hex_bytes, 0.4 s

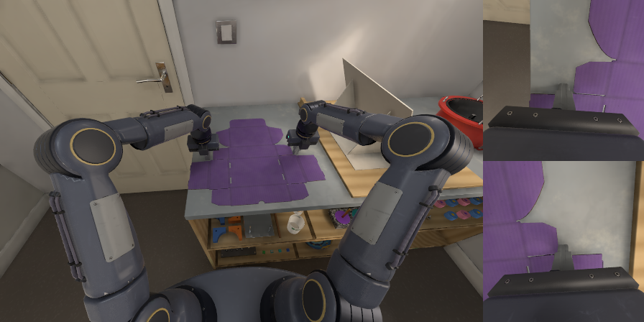R 232 546 545, -1 98 18, 100 -1 7, 0. L -142 546 514, -1 98 18, 100 0 8, 0. Base. Head -4 48. Camera 560, 0 74 67, 100 0 0

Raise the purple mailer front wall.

68661B7BA800800800FFF6896437BE800800800FFF800800800800800
